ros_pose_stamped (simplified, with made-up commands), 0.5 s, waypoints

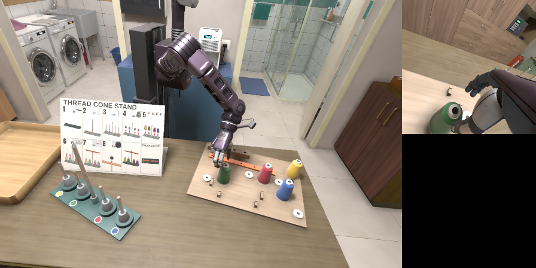R 423 -445 965, 15 -7 -99, -33 -94 2, 52, tips 13 7 105, 20 72 105, 6 72 106, -9 34 56, -18 33 50. Base. Camera 457 -1013 1516, -18 77 -61, 96 28 7
pose: {position: {x: 0.4228, y: -0.4446, z: 0.9652}, orientation: {x: 0.983, y: -0.165, z: 0.083, w: 0.023}}
gripper: {position: 0.0520}
thumb: {thumb_x: 0.0127, thumb_y: 0.0071, thumb_z: 0.1049}
index: {index_x: 0.0201, index_y: 0.0718, index_z: 0.1055}
middle: {middle_x: 0.0057, middle_y: 0.0716, middle_z: 0.1056}
ring: {ring_x: -0.0085, ring_y: 0.0336, ring_z: 0.0557}
little: {little_x: -0.0181, little_y: 0.0328, little_z: 0.0502}
base: {forward: 0.0000, left: 0.0000, turn_left: 0.000}

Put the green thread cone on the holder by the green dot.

pose: {position: {x: 0.4316, y: -0.4405, z: 0.9640}, orientation: {x: 0.986, y: -0.141, z: 0.082, w: 0.016}}
gripper: {position: 0.0518}
thumb: {thumb_x: 0.0127, thumb_y: 0.0069, thumb_z: 0.1049}
index: {index_x: 0.0200, index_y: 0.0720, index_z: 0.1055}
middle: {middle_x: 0.0058, middle_y: 0.0718, middle_z: 0.1057}
ring: {ring_x: -0.0086, ring_y: 0.0338, ring_z: 0.0551}
little: {little_x: -0.0179, little_y: 0.0327, little_z: 0.0502}
base: {forward: 0.0003, left: 0.0002, turn_left: 0.000}
